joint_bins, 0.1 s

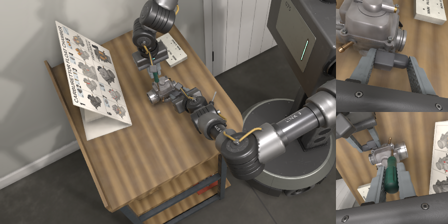R joints 122 2 -128 77 -61 39 -115, 595 -87 1008, 0 0 -100, 99 17 0, 18. L joints 85 17 -119 100 -6 -10 -94, 523 -86 834, 20 -79 -58, -97 -24 0, 50. Torso joints 672. Base. Camera 623 654 1989, -3 -50 -86, -96 26 -12

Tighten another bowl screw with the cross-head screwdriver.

124 130 136 126 119 123 163 3 128 128 128 128 128 128 128 95 128 128 128 128
